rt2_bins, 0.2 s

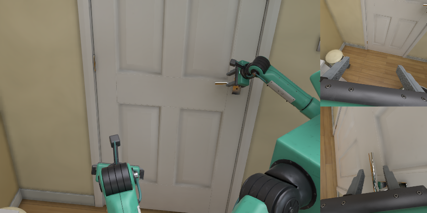R 757 -371 1059, 75 -4 -66, 55 -52 65, 44. L 453 439 1163, 68 -43 -59, -59 -80 -10, 110. Camera -248 864 1932, 64 -53 -56, -61 -79 4

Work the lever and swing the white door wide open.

0 140 128 118 128 128 128 153 128 128 128 128 128 128 0
